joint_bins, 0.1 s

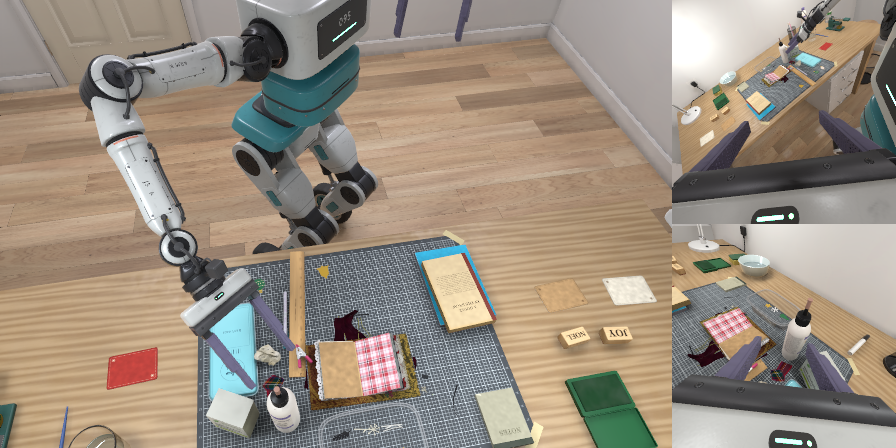R joints 19 111 -59 89 22 12 -96, 456 -683 878, 80 -12 -58, -13 -99 3, 83. L joints 78 46 -31 131 -75 83 5, 340 49 1122, 26 -74 -62, -97 -20 -16, 128. Torso joints 277. Camera 722 -847 1672, -35 49 -80, 82 58 0

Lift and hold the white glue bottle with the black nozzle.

120 125 134 113 122 144 132 176 128 128 128 128 128 128 128 255 128
